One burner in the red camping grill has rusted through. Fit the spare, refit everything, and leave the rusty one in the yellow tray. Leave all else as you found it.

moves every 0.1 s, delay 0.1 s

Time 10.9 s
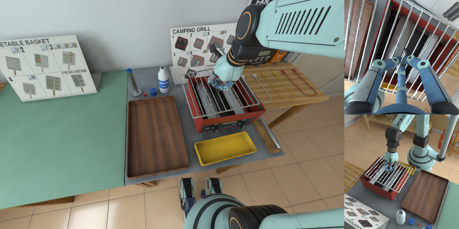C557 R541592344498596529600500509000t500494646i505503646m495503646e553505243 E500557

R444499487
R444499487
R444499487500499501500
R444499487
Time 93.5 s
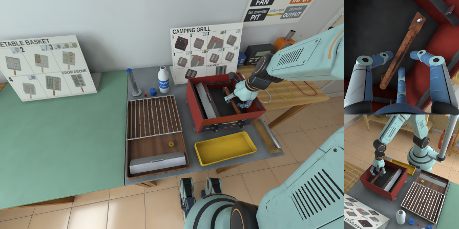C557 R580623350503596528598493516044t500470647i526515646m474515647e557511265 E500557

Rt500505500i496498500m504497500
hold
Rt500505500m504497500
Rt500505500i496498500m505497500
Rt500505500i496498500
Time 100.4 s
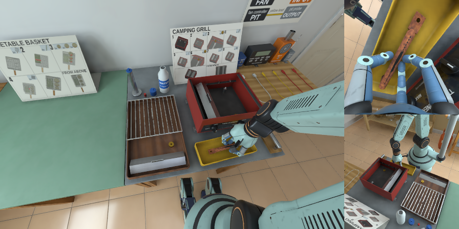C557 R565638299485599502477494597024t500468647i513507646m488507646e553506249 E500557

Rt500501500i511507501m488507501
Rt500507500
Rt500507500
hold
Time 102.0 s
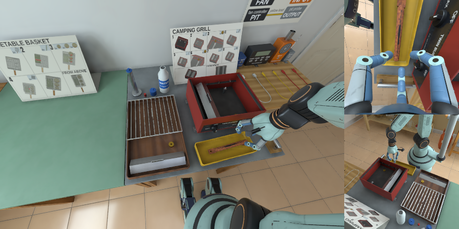C557 R582619302490599511527492596044t500470647i526515647m474515647e547504238 E500557

R537486507502533501500
R537486506502532501500
R537486507503533502500
R537486507503533502500
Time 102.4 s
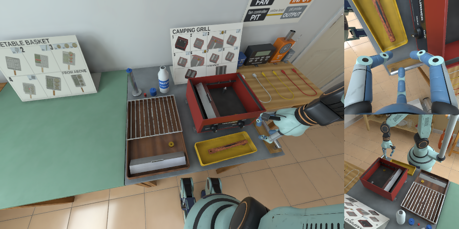C557 R598613305494598519570491571044t500470647i526515647m474515647e548505242 E500557

R537486506503532503500
R536487506504531504500
R533497506504529504500
R528508505504525503500
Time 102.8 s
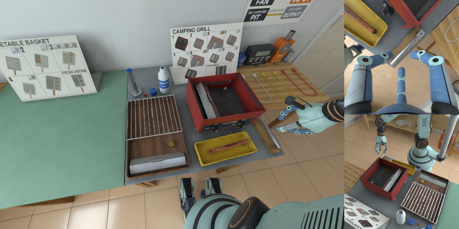C557 R614608307498597526595494532044t500470647i526515647m474515647e553505247 E500557

R517517504502515502500
R506519502501506500500
R501512500
hold
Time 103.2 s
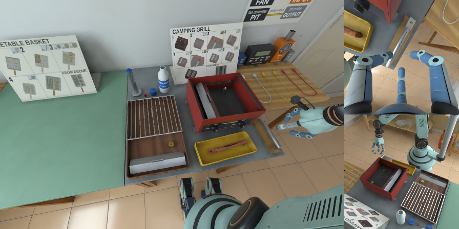C557 R618615308500596528598495517044t500470647i526515647m474515647e557506250 E500557

hold
hold
hold
R499514503
R499528507
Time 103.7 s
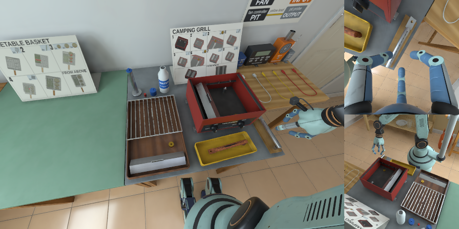C557 R619615308501596528598494517044t500470647i526515647m474515647e559507251 E500557

R500531508500501500500
R500527507
R499520505
R499516504
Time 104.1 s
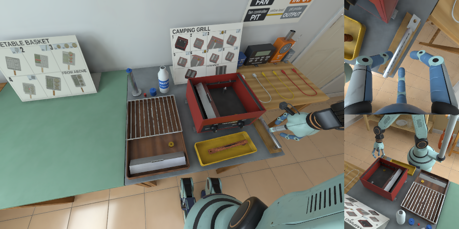C557 R618628311501596528598495517044t500470647i526515647m474515647e565509257 E500557

R500514504
R500512503
R500507502
hold
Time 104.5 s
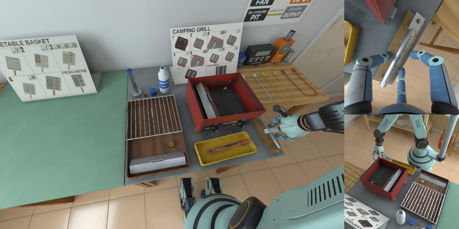C557 R618634313501596528598495517044t500470647i526515647m474515647e568510260 E500557

R500500500
Rt500505500i495497500m505497500
hold
Rt500505500i495497500m505497500
Rt500505500i495497500m505497500
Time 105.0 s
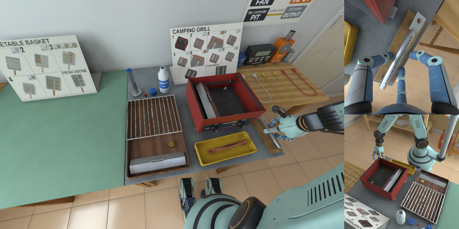C557 R618634313501596528598494517036t500474647i522513647m478513647e568510260 E500557

Rt500505500i495497500m505497500
Rt500501500i495497500m505497500
Rt500499500i495497500m505497500
Ri495497500m505497500
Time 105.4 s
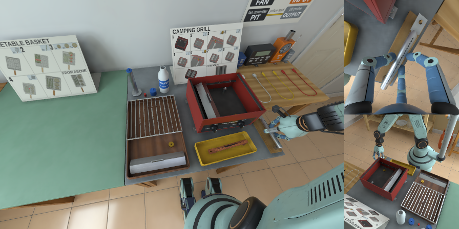C557 R618634313501596528598494517026t500477647i517510647m483510647e568510260 E500557

Ri494497500m505497500
Ri494497499m505497499
Ri499499499m506497499
Rm505497499
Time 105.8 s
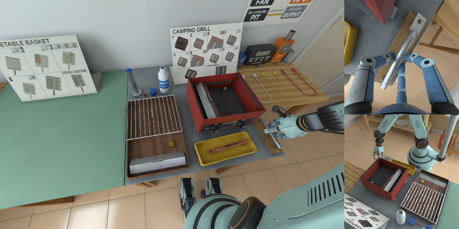C557 R618634313501596528598494517019t500475647i511507647m488507647e568510260 E500557

Rt500502499i498498499m501499499
Rt500506498i493496497m504497497
Rt500509497i490494496m506495496
Ri492495496
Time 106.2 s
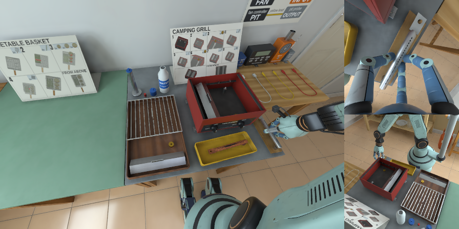C557 R618634313501596528598494517014t500476647i508506646m491506646e568510260 E500557

Ri496495497
Ri498495498
Rm504495497
R500499500
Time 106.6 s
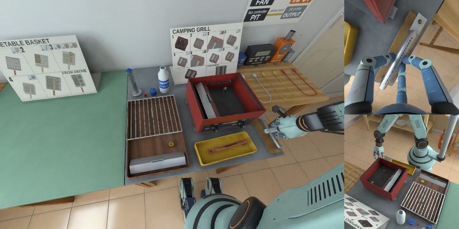C557 R618634313501596528598494517012t500476647i507506645m492505646e568510260 E500557

R500495500
R500491500
R500489500
R500488499i498494498m503494497
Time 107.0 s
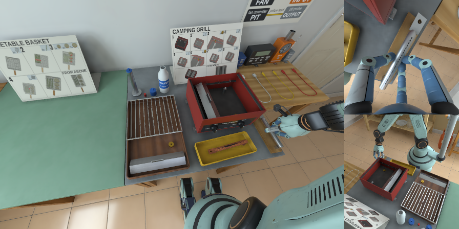C557 R618631313501596528598494517012t500476647i507506645m492505645e566510259 E500557

R500483500
R500480500
R500486500
Ri499494499m502494498
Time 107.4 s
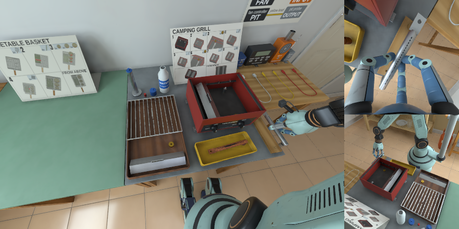C557 R618624313501596528598494517012t500476647i507505645m492505645e563508255 E500557

hold
hold
hold
hold
R500485500
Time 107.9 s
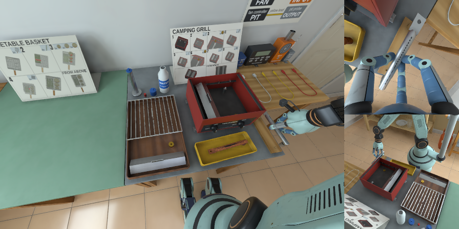C557 R618624313501596528598494517012t500476647i507505646m492505646e563508255 E500557

R500470500
R500460499
R500459499
R500459501499500501500
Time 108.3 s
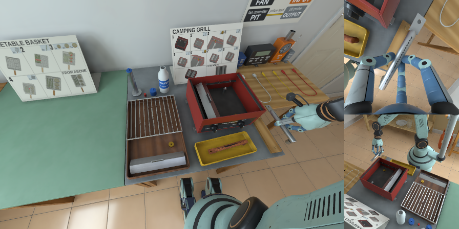C557 R618610313501596529598494517012t500476647i507505646m492504646e556506249 E500557

R497460504
R487467513
R476478523
R467490531501500501500
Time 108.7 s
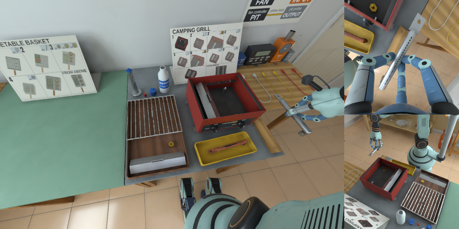C557 R614595317500596528598495517012t500476647i507505646m492504646e551505245 E500557

R462500536
R460505539501499502500
R459506539
R459506540
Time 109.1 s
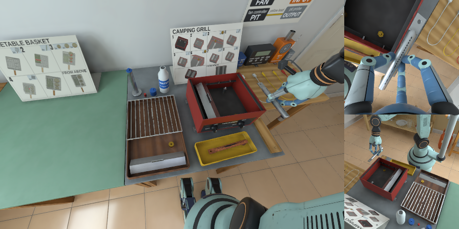C557 R598595333499596528598496517012t500476647i507505646m492504646e553505247 E500557

R460507539501500502500
R466517533
R475527524
R485536514501499501500
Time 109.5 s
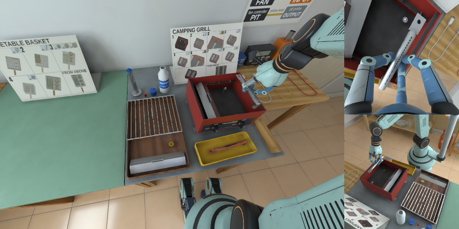C557 R582600348498596528599498517012t500476647i507505646m492504646e556507255 E500557

R494539505
R499534500
R500526499
R500514499
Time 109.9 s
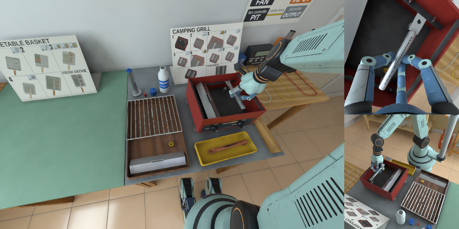C557 R579615350497596529598498518012t500476647i507505646m492504646e557510262 E500557

R500505500
hold
hold
hold
R500502499
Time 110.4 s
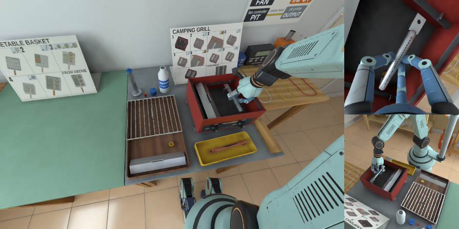C557 R579618350497596529598498518012t500476647i507505646m492504646e558510263 E500557

R501504499
R501504500
R500503500
R500503500
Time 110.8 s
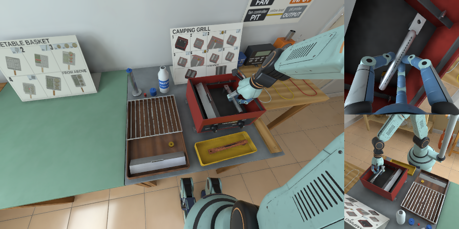C557 R580619350497596529598498518012t500476647i507505646m492504646e558510263 E500557

R500503500
R500504500
R500505500
R500507500
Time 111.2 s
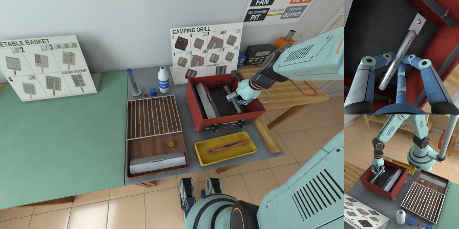C557 R580621350497596529598498518012t500476647i507505646m492504646e558511264 E500557

R500507500501500500500
R500504500
hold
hold
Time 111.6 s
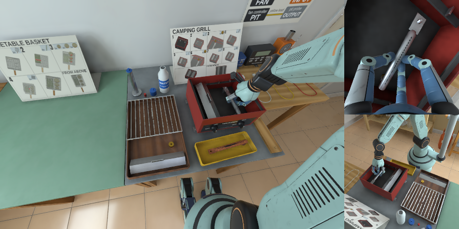C557 R580623350497595530598498518013t500475647i507505646m492505646e558511265 E500557

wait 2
R500501500t500504498i500497499m501498499
Rt500501500i499500500m500500501
Rt500498500i502501500m498501500
Rt500496500i504502500m496502500
Rt500490500i516508500m484508500
Rt500491499i519510500m484509500
Rt500497500i513507501m488507501
Rt500505500
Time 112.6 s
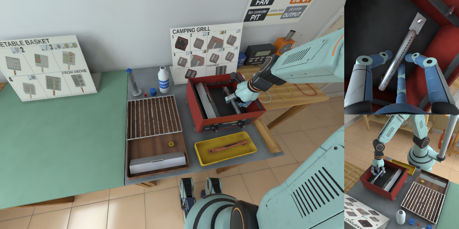C557 R580623350497595530598498518040t500465647i521513646m479512646e558511265 E500557

R500493498
R501481495
R501469493
R499462494
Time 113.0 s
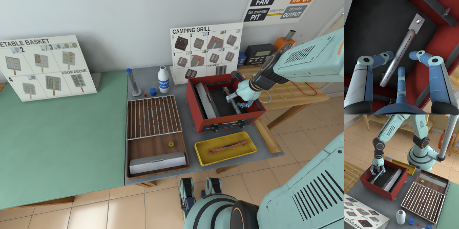C557 R580618349497595530598498518040t500471647i524514647m476514647e557509260 E500557

R490465491499495498500t500503499i498498499m502499499
R474473484497486495500t500506498i493496498m507496498
R460482476496478493500t500502499i498499499m502499499
R453488471495474493500t500504499i495497499m505497499
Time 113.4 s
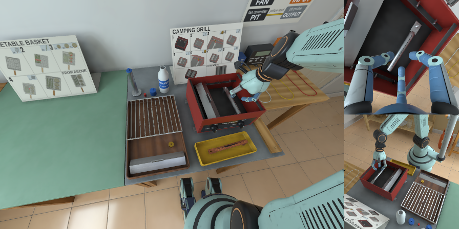C557 R572604343498596528595494531033t500475646i521512646m479512646e553506248 E500557

R450491469495472493500t500500501i500500501m500500501
R449492469494472494500t500503499i496498499m504498499
R449493470494472494500t500499500i500500501m500500501
R449493470494471495500t500504499i495497498m505498498
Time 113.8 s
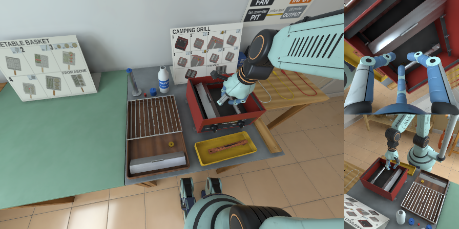C557 R551600330499598520573488567028t500477646i519511645m481511645e553504236 E500557

R449492469494471496500t500499500i500500501m500500501
R449492469494472497500t500503499i496497498m504498498
R448493469494471497500t500498502i504502502m496502502
R449493471494471498500t500499501i503502501
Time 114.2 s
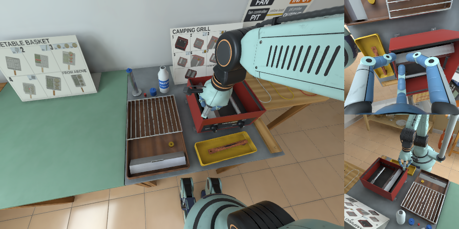C557 R528596317500599512538489592024t500478645i517509645m484510645e558504233 E500557

R448493470493471498500
R448494470493471499500
R455504474494475500500
R467521481495482500500
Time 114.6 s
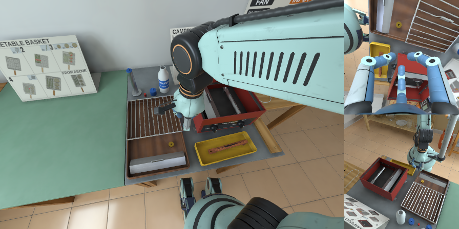C557 R506594304500600504497496600030t500477646i520512646m480512647e559504239 E500557

R480535489497490501500
R491543495498495501500
R498545499
R500546500500500501500
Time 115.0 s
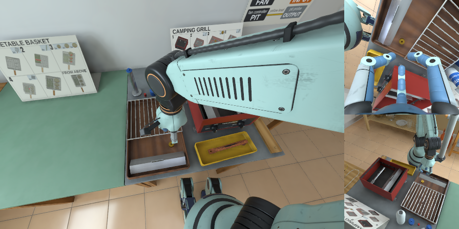C557 R499609300501600500483500599031t500477646i520512646m480512647e553505246 E500557

R500541500
R499533500
R500521500
R500509500
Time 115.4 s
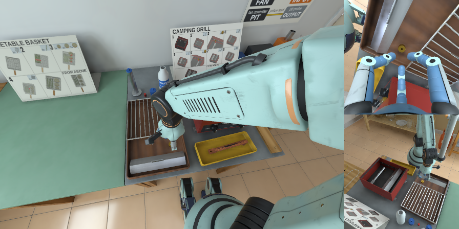C557 R499625300500600500483500599031t500477646i520512646m480512647e547507253 E500557

hold
hold
hold
hold
R500513500
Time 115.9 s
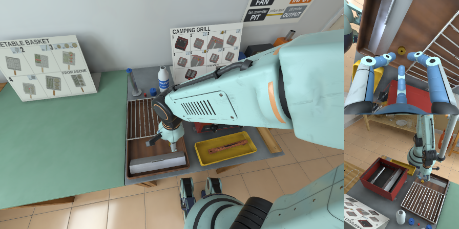C557 R499626300500600500483500599031t500477646i520512646m480512647e547507253 E500557

R500526500
R500526500
R499519500
R500514500
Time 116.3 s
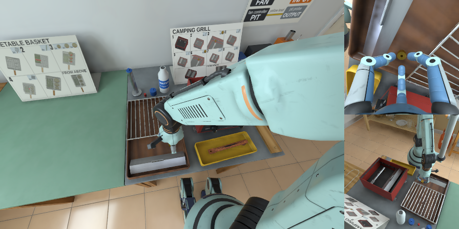C557 R499636300500600500483500599031t500477646i520512646m480512647e542509259 E500557

R500511500
R500506500
hold
hold
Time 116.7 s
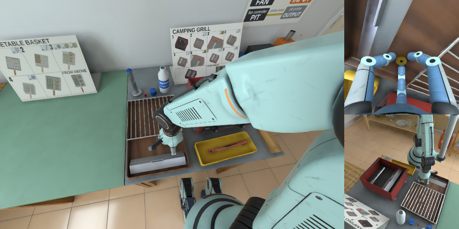C557 R499639300500600500483500599030t500477646i520512646m480511647e540510261 E500557

Rt500505500i495497500m505497500
Rt500503500i499499499m502499499
Rt500504499i494497498m507496498
Rt500507497i490494495m511494495
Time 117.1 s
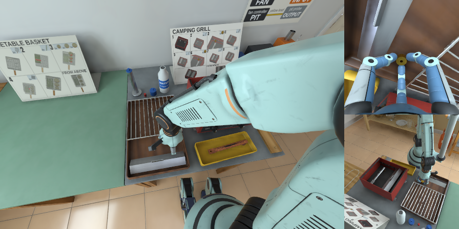C557 R499639300500600500483500599024t500480646i517510646m483510646e540510261 E500557

Rt500508497i489494496m511494495
hold
Ri492495496
hold
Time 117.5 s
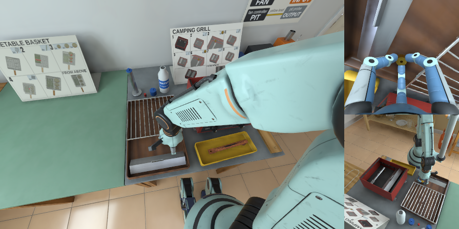C557 R499639300500600500483500599019t500482646i515509645m486508645e540510261 E500557

hold
R500495500
R500489500
R500481500
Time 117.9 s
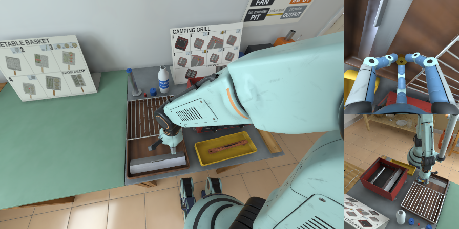C557 R499637300500600500483500599019t500482646i515509645m486508645e542509259 E500557

R501477499
R500484499
R500494500
hold
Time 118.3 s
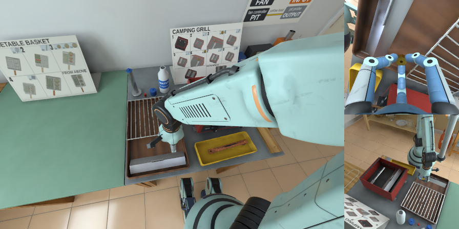C557 R499631300500600500483500599019t500482646i515509645m486508645e545508255 E500557

hold
R502484502500492500500
R505466504500484500500
R507453505500478500500
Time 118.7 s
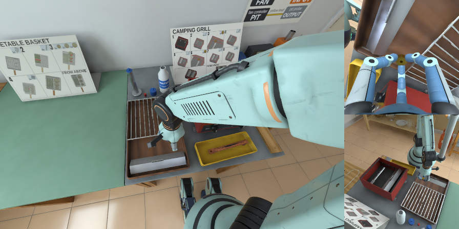C557 R500623301500600500472500596019t500482646i515509645m486508645e549506251 E500557

R509447507500474499500
R515448513499470499500
R522455522499468500500
R531472532500468500500m507495497
